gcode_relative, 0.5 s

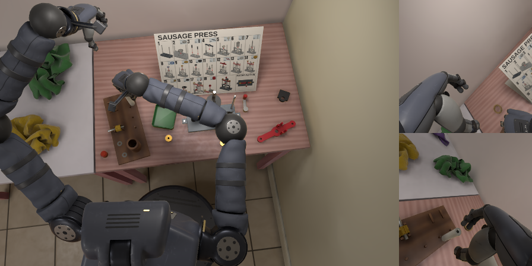R 527 198 903, -1 -1 -100, 56 83 -1, 44, tips 15 18 125, 24 76 126, 7 77 126, -10 40 66, -22 40 59. L 599 240 1152, 0 0 -100, -100 0 0, 67, tips 15 -6 124, 24 -88 126, 7 -88 125, -10 -41 66, -21 -39 60. Base. Camera 150 -136 1869, 26 4 -96, 15 -99 0

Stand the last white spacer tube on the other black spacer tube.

T1 G91 G1 X6.5 Y15.0 Z-11.1 A-0.2 B-0.2 C-0.5 S44.0
